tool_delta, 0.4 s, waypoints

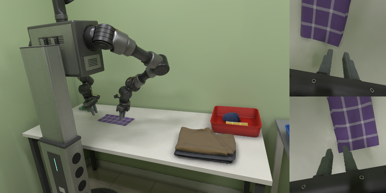R -209 560 1343, -24 93 28, 47 -14 87, 24. L -439 561 1466, 16 98 15, -47 21 -86, 24. Base. Camera 636, -2 30 95, 100 8 0

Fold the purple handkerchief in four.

R503518499499490525534 L507496497496500476535 B500500500
